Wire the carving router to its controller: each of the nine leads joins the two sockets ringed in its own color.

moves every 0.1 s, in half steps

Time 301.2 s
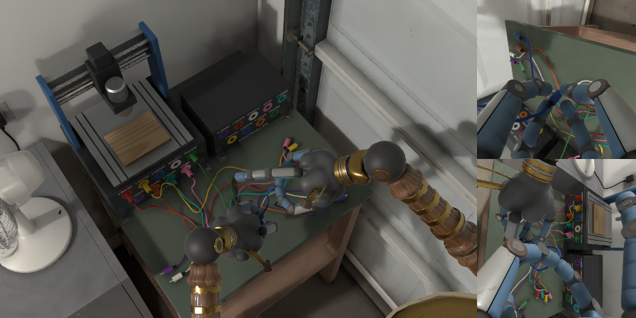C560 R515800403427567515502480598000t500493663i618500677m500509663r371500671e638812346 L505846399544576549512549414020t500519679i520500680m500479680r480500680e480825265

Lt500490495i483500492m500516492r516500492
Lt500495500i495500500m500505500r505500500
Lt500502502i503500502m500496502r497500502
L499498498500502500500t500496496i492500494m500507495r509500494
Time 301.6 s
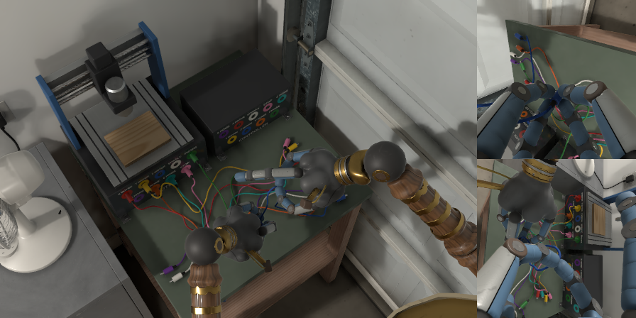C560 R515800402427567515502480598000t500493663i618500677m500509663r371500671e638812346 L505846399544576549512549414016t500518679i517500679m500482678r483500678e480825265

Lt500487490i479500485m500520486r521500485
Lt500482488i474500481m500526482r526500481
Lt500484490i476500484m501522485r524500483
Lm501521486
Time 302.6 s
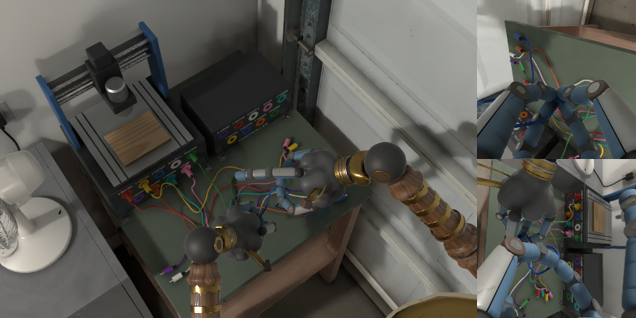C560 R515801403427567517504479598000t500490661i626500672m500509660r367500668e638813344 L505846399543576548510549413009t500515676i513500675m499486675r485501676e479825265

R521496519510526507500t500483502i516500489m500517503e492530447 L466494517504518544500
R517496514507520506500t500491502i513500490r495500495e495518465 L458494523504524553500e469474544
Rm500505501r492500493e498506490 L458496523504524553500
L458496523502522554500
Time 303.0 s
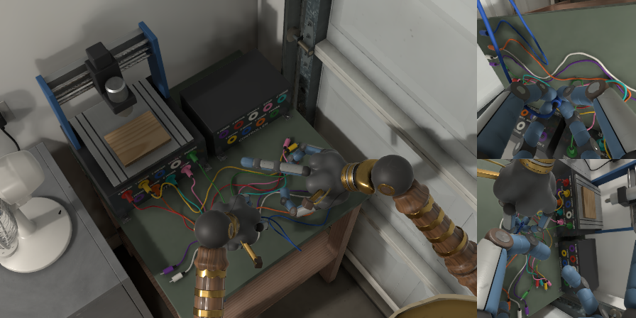C560 R519800407428562530518475595031t500474663i645500659m500525663r358500661e637818336 L496846404521586546478550416009t500515676i513500675m499486675r485501676e474820273

R498498496 L460496522502522554500t500484490i476500484m501523485r525499483
L460496522504522555500
L459496520504522555500
L457498521504522555500
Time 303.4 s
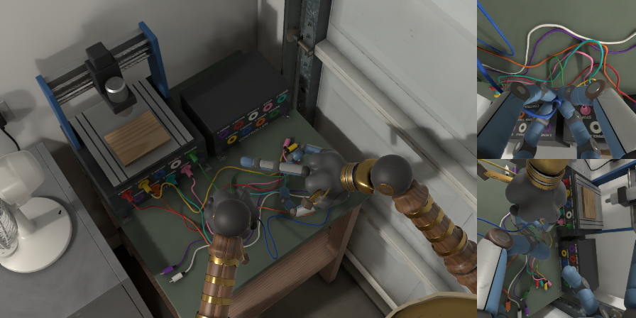C560 R519800407428563530518475595032t500474663i646500658m500526663r354500657e637818336 L486846409493588547446536424009t500515676i513500675m499487675r485501676e471816279

L457500521504522553500
L456502519504522553500
L453504518504522555500
L453506518504522555500
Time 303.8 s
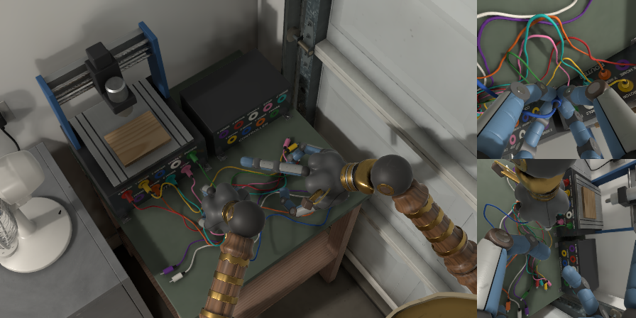C560 R519800407428563530518475595032t500474663i646500658m500526663r354500657e637818336 L474846415467578553424511436009t500515676i513500675m499487675r485501676e469815280

L453508517504524553500
L453508517506524552500
L451508517506522554500
L453508517506522554500e481500487
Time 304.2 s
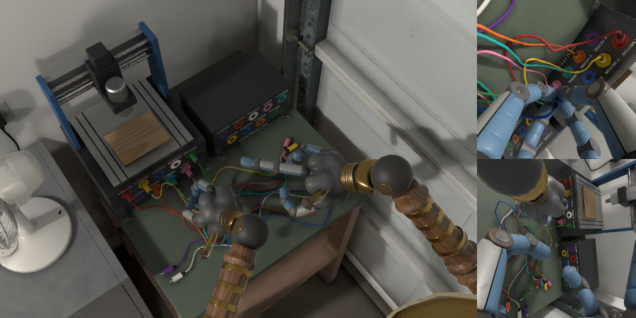C560 R519800407428563530518475595032t500474663i646500658m500526663r354500657e637818336 L463847420449559562416479450009t500515676i513500675m499487675r485501676e466815277

L453510517504524553500
L450512515504524553500
L449512514506524552500
L449512514506524552500
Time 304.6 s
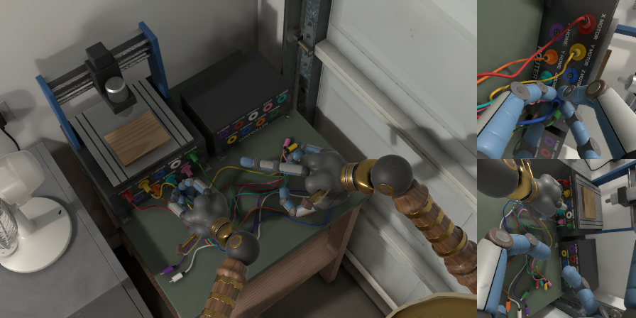C560 R519800407428563530518475595032t500474663i646500658m500526663r354500657e637818336 L452849425442535573423447464009t500515676i513500675m499487675r485501676e461815274

L453512512505522550500
L471508504503514531500
hold
L501498497
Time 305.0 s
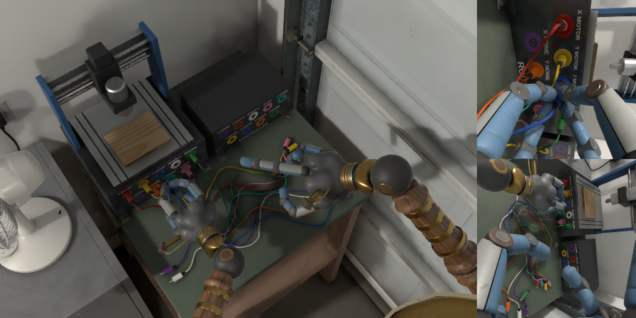C560 R518800407428563530518475595032t500474663i646500658m500526663r354500657e637818336 L445850427443519580435430470009t500515676i513500675m499487675r485501676e458815272

hold
L497498499
L491498508499500498500
L483496516496502495500
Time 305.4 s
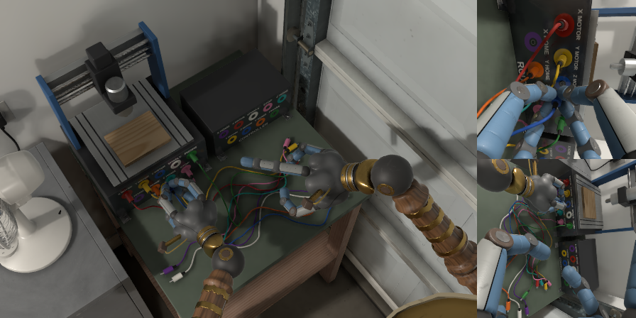C560 R519800407428563530518475595032t500474663i646500658m500526663r354500657e637818336 L445850428443519580434431470009t500515676i513500675m499487675r485501676e458814273

L480496520494502496500
L481496521494502496500
L483496521
L485498515
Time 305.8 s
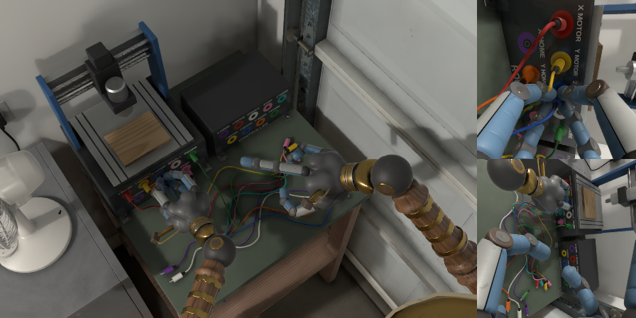C560 R519800407428563530518475595032t500474663i646500658m500526663r354500657e637818336 L441850433445524580432431474009t500515676i513500675m499487675r485501676e456811277

L492498506
hold
hold
L493498503
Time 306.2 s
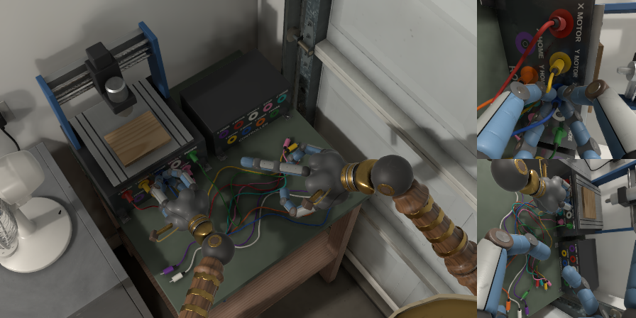C560 R519800407428563530518475595032t500474663i646500658m500526663r354500657e637818336 L441850434445524580432431474009t500515676i513500675m499487675r485501676e456810278

L490500507
L489500509
L485500511
L482500514497500497500
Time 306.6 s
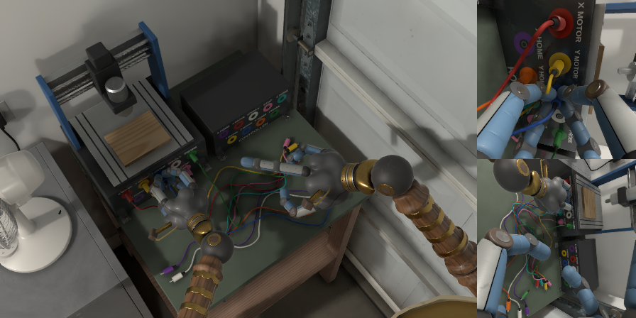C560 R519800406428563530518475595032t500474663i646500658m500526663r354500657e637818336 L440850435445524580432431474009t500515676i513499675m499487674r485501676e456809280

L483498516493500494500
L483500521499494498500
L484504522506488504500
L480506520510498507500
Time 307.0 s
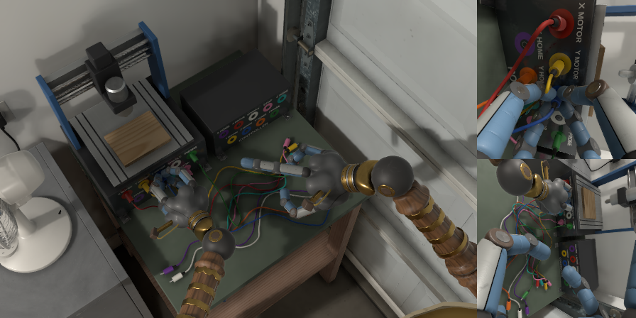C560 R519800406428563530518475595032t500474663i646500658m500526663r354500657e637818336 L440850436442524578433432471008t500515676i514500675m500487674r486501675e457808283

L477506517510510507500
L474504516501514502500
L474500516494514496500
L478500519493504494500
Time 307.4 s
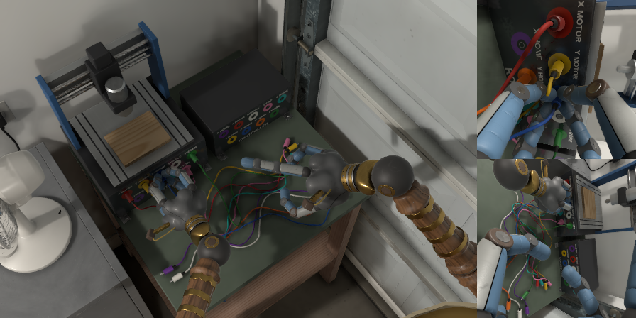C560 R519800406428563530518475595032t500474663i646500658m500526663r354500657e636818336 L439850436448522583432431476008t500515676i513499675m499487674r486501675e454809279

L481502521497492497500
L483502521
L481502521500496500500
L480502520
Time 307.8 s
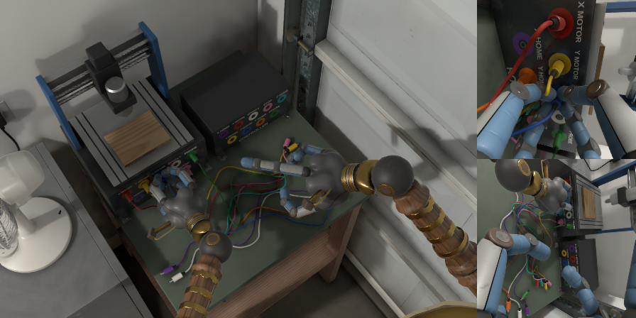C560 R519800406428562530518475595032t500474663i646500658m500526663r354500657e636818336 L439850436445524580432431474008t500515675i513499675m499487674r486501675e456809281

hold
L481502517
L490500507e492492506
L498498495e491498495
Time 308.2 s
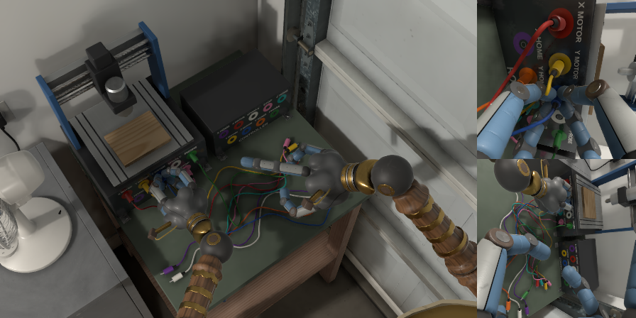C560 R519800407428563530518475595032t500474663i646500658m500526663r354500657e636818336 L440850435445524580432431474009t500515676i513500675m499487674r486501675e455809280

L499498494
hold
hold
hold
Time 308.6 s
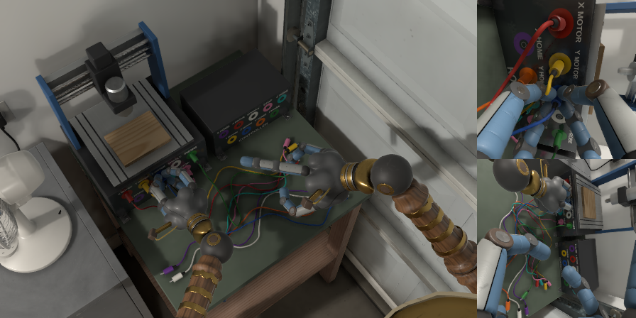C560 R519800407428563530518475595032t500474663i646500658m500526663r354500657e637818336 L440850435445524580432431474009t500515676i513500675m499487675r485501676e455809280

L493498505
L489500509m501522485r524499484
Lt500489494i483500490m501516491r518499490
L492500506t500498499i496501498m501503499r505499498
